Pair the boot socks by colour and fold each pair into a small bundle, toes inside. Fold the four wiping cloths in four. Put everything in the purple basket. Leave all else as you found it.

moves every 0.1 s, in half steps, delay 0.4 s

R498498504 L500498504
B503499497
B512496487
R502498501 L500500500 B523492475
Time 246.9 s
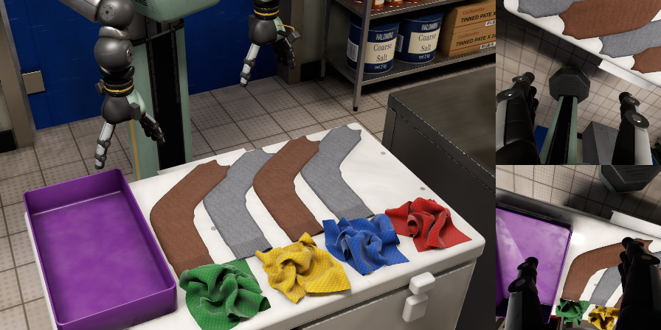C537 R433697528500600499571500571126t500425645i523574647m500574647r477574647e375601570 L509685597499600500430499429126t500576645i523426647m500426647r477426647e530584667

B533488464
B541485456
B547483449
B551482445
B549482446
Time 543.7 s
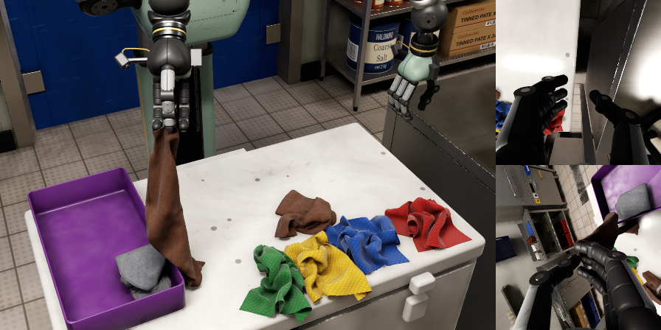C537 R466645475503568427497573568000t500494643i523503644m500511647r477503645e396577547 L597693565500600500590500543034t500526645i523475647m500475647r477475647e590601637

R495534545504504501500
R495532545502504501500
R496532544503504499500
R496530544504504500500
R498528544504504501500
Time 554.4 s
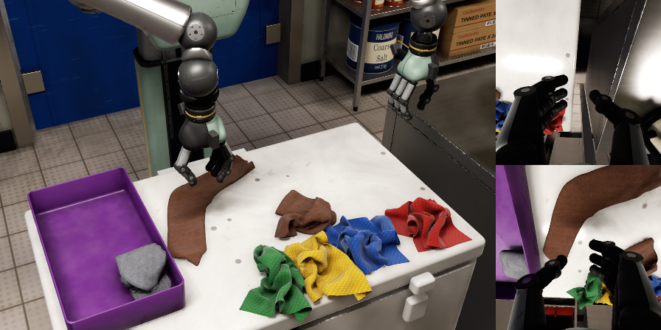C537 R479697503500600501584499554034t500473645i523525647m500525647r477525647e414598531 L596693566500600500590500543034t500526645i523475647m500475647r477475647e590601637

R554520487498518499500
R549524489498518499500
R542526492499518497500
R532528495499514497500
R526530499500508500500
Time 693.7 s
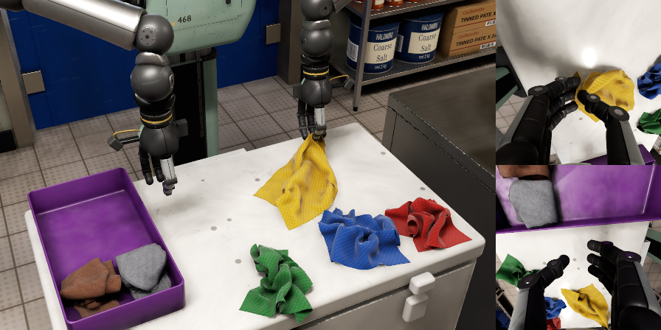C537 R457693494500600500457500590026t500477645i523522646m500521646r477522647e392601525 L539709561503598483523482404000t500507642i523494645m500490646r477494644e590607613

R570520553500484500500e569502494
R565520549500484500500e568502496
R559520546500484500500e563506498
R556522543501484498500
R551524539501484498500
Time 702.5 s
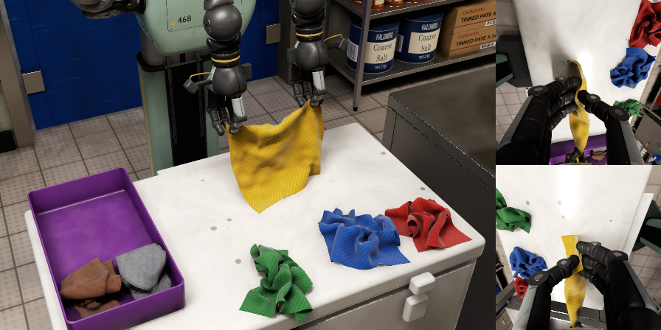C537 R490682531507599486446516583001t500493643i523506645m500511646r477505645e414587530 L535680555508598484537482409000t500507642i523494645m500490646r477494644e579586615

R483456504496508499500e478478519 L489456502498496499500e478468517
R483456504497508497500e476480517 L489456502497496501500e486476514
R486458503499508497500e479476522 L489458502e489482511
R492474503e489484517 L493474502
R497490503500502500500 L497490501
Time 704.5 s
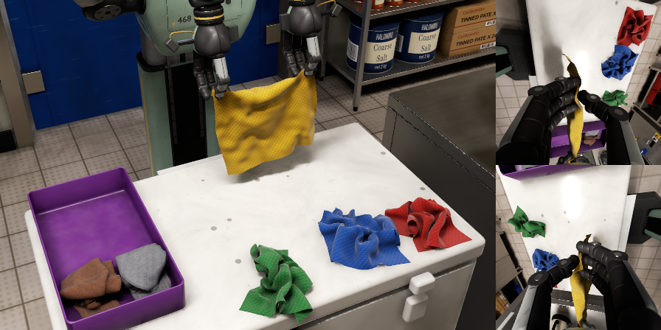C537 R483663532509598482458520588001t500493643i523506645m500511646r477505645e404576540 L530662554509598482542480411000t500507642i523494645m500490646r477494644e572576622

hold
hold
hold
hold
hold
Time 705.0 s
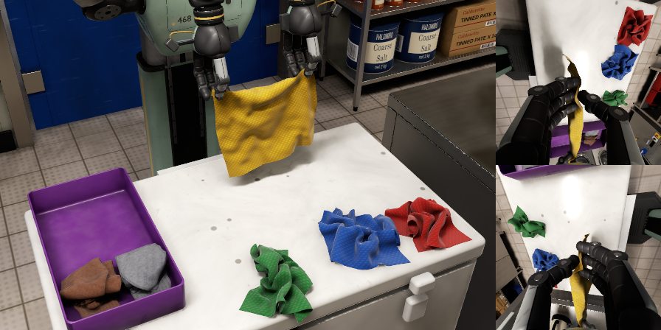C537 R483663532509598482458520588001t500493643i523506645m500511646r477505645e404576540 L530662554509598482542480411000t500507642i523494645m500490646r477494644e572576622

hold
hold
hold
hold
hold
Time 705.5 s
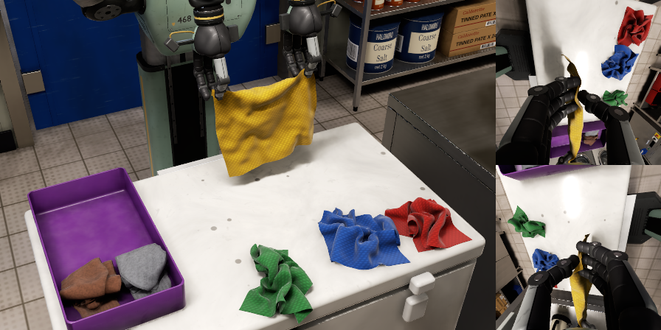C537 R483663532509598482458520588001t500493643i523506645m500511646r477505645e404576540 L530662554509598482542480411000t500507642i523494645m500490646r477494644e572576622

R488500521502500501500 L489510522
R476502540504500501500 L480522541504498501500
R472504545504500501500 L476524546506498502500
R473504541506500502500 L477524543506500502500
R479506533506502502500t500505498 L480522535506500502500
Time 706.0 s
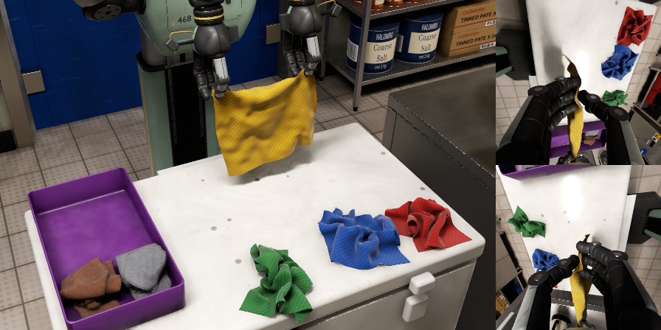C537 R483663532509598482458520588001t500493643i523506645m500511646r477505645e404576540 L530662554509598482542480411000t500507642i523494645m500490646r477494644e572576622

R483508528505500504500 L483522528506500502500
R487510523505500504500 L487522523505500504500
R489510517506500502500e499502497 L490522520505500504500
R493510512506500502500e500502496 L495520513506500502500
R495512507506500502500e505506493 L498518506
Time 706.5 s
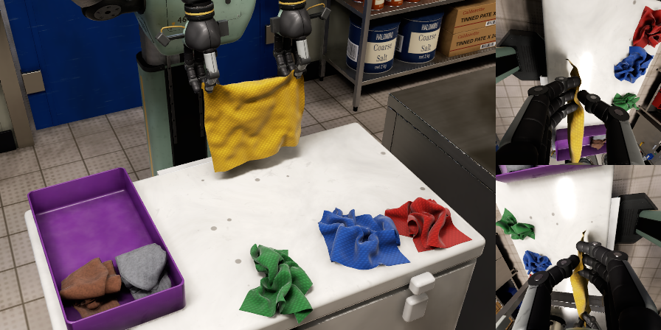C537 R477664542507599485458516589000t500493643i523506645m500511646r477505645e400576540 L525668564507599486543484411000t500507642i523494645m500490646r477494644e574578621

R499514502 L500520500502500501500
R502516494t500505498 L501518496
R503518493 L503516493
R505518491i500499500 L505516491e497504490
R506518490 L506518490
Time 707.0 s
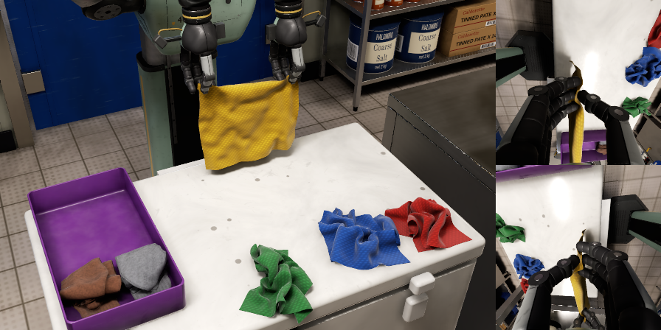C537 R475668545505599490458511590000t500493643i523506645m500511647r477505645e400577539 L523674568505599490543489410000t500507642i523494645m500490646r477494644e575580619

R505518487r500499500 L507518488
R506518485 L506518485
R508520484 L508518484
R510520480m500493498 L510520480
R511518478 L511520478
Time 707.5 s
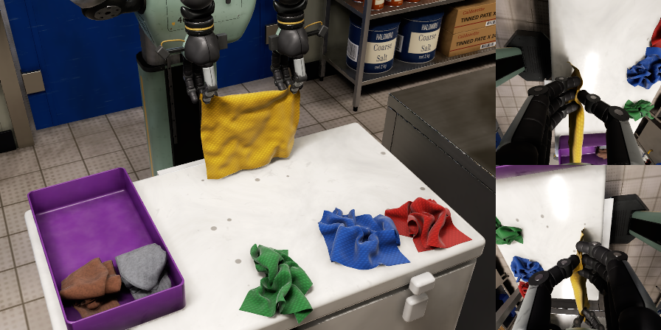C537 R476673543504599491458510590000t500493643i523505645m500511647r477505645e402579537 L524679565505599490543489410000t500507642i523494645m500490646r477494644e575582616

R511520476t500506498 L511520476
R512520475 L512518475
R512520475498500499500 L512518475
R512518475i500499500r500498500 L514520475
R512520475e516510493 L515520473
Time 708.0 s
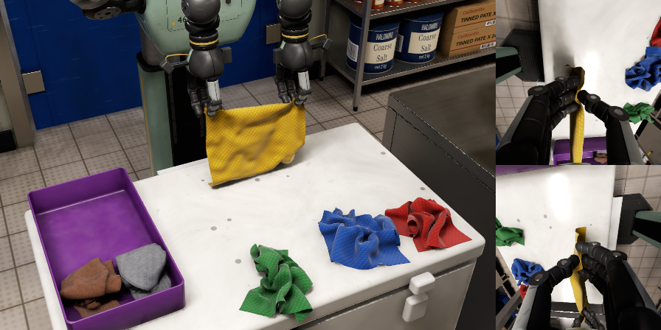C537 R479678537504599491458510590000t500493643i523505645m500511647r477504645e405583533 L527685560505599491543489410000t500507642i523494645m500490646r477494644e575586611

R512520475t500506497m500492497e517510494 L512520475
R512520475 L511520476
R511520476 L511520476
R511520478 L511520476
R511520478r500499499 L511520478
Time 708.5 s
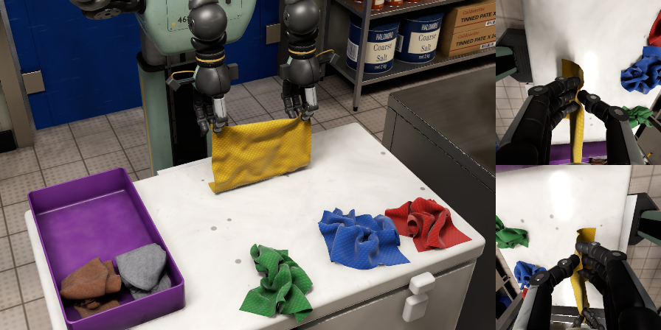C537 R483685529504599490458511590000t500493643i523504645m500511647r477504645e410587530 L531691552505599491543489410000t500507642i523494645m500490646r477494644e575591606

R511520478 L511520478e494510483
R511520478 L511520478
R511520478 L511520478
R511522478 L511522478
R511522476 L511522476
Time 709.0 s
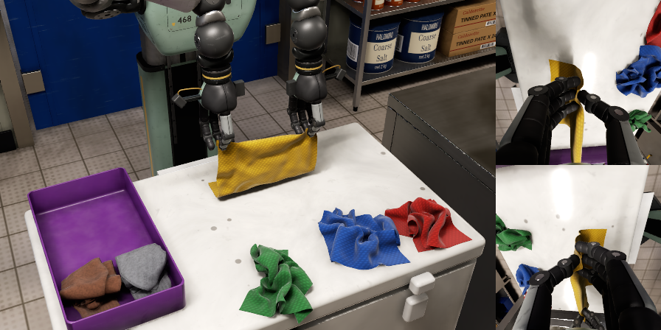C537 R486691522504599490458511590000t500493643i523504645m500511647r477503645e414591528 L534697545505599491543489410000t500507642i523494645m500490646r477494644e574594602

R511522478 L511522478
R510520480 L510520480
R511520478 L511520478
R511522478 L511522478
R508520479 L510520480
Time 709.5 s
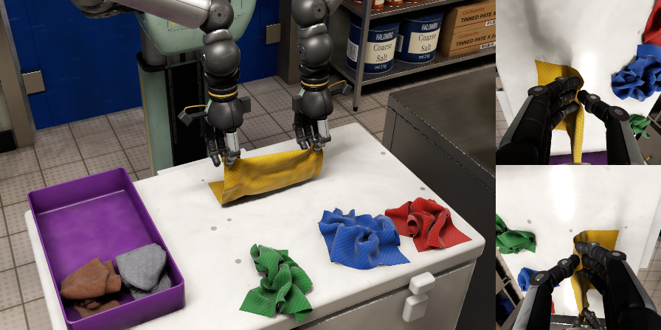C537 R489697515504599490458511590000t500494643i523504645m500511647r477503645e418595525 L537703538505599491543489410000t500507642i523494645m500490646r477494644e573598597

R504512489 L506512490
hold
hold
L499496504
hold
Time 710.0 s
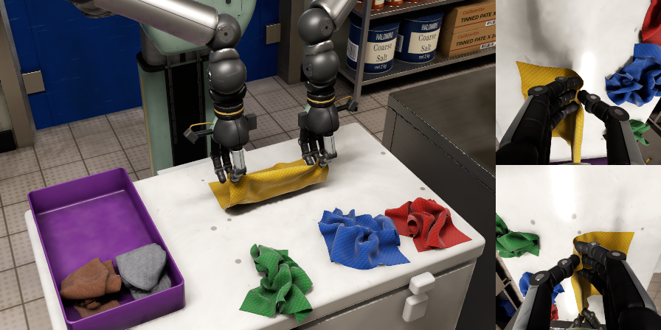C537 R492703509504599490458511590000t500494643i523504645m500511647r477503645e422599524 L540709532505599490543489410000t500507642i523494645m500490646r477494644e572602594

hold
hold
R500498500 L500498500
hold
hold
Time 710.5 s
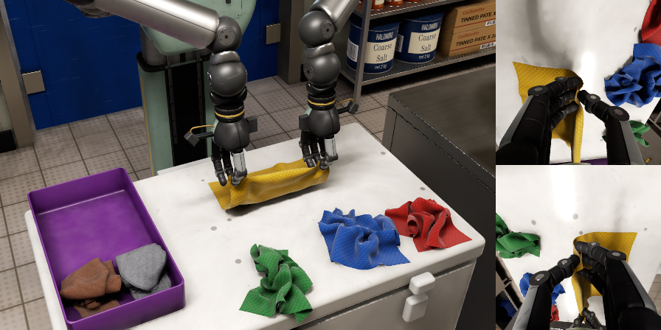C537 R492703509504599490458511590000t500494643i523504645m500511647r477503645e422599524 L540709532505599490543489411000t500507642i523494645m500490646r477494644e572602594

hold
hold
R494500517504500501500 L496500511502500501500
R488500530506500502500e499496502 L491500522506502502500
R485500533506500502500 L490500526506502502500
R485500533506500502500 L491500522506500502500
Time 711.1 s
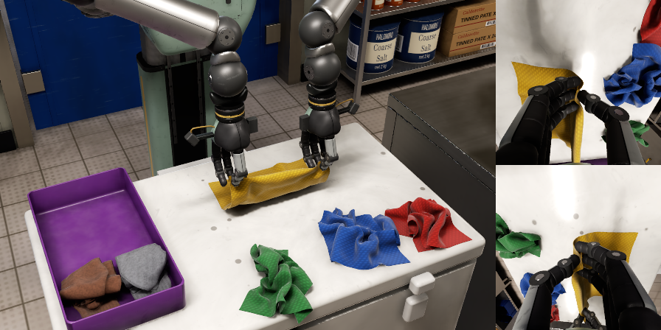C537 R492703509504599490458511590000t500494643i523504645m500511647r477503645e422599524 L540709532505599490543489411000t500507642i523494645m500490646r477494644e572602594

R486502531507500503500 L491502522506500502500
R487504529507500503500 L490504520507500505500
R487506527507500503500 L493504519509500505500
R487508527509500505500 L493502519509500504500
R487512529509500505500 L493502519509500504500
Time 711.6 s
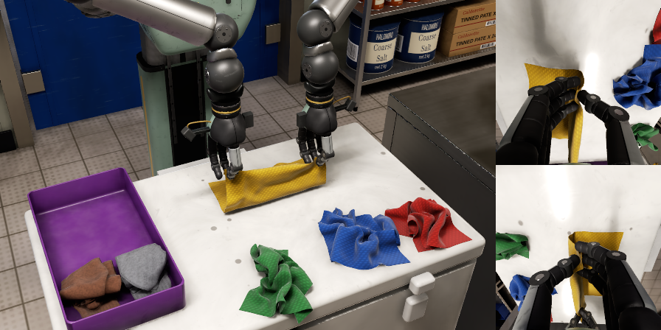C537 R489703516503600495457506590000t500494643i523504645m500511647r477503645e420598524 L538710537503600495543494410000t500507642i523494645m500490646r477494644e573602595

R489518528509500504500 L494504517509500504500e496504494
R487522527511500504500 L494504517509500505500e495500496
R488522525510500506500 L494506515509500505500e496504494
R491522524509500505500 L494506517509500504500
R491522524509500504500 L494506517509500504500
